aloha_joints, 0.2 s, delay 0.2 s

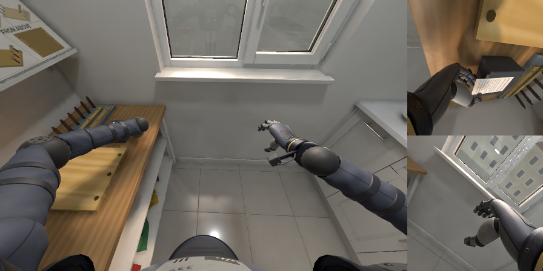R joints 10 65 -23 138 16 -55 55, 494 -244 1049, 46 8 -88, 87 15 47, 70, tips 15 5 125, 21 89 125, 4 89 125, -12 90 121, -27 89 109. L joints 72 37 -101 64 33 -63 -79, 698 431 916, 68 73 -10, 7 8 99, 25, tips 15 -27 124, 21 -67 125, 4 -67 125, -13 -68 121, -28 -70 109. Torso joints 764. Base. Head 0 48. Camera 129 0 1474, 67 0 -74, 0 -100 0
[1.257, 0.644, -1.760, 1.120, 0.575, -1.105, -1.373, 0.27, 0.015, -0.027, 0.124, 0.021, -0.067, 0.125, 0.004, -0.067, 0.125, -0.013, -0.068, 0.121, -0.028, -0.070, 0.109, 0.182, 1.142, -0.401, 2.401, 0.285, -0.954, 0.960, 0.72, 0.015, 0.005, 0.125, 0.021, 0.089, 0.125, 0.004, 0.089, 0.125, -0.012, 0.090, 0.121, -0.027, 0.089, 0.109, 0.764, 0.000, 0.000, 0.000, 0.002, 0.836]

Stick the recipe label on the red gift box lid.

[1.257, 0.644, -1.760, 1.117, 0.576, -1.101, -1.376, 0.17, 0.015, -0.032, 0.124, 0.021, -0.062, 0.125, 0.004, -0.062, 0.125, -0.013, -0.064, 0.121, -0.028, -0.065, 0.109, 0.182, 1.142, -0.401, 2.401, 0.285, -0.954, 0.959, 0.73, 0.015, 0.005, 0.125, 0.021, 0.089, 0.125, 0.004, 0.089, 0.125, -0.012, 0.090, 0.121, -0.028, 0.091, 0.108, 0.764, 0.000, 0.000, 0.000, 0.004, 0.836]
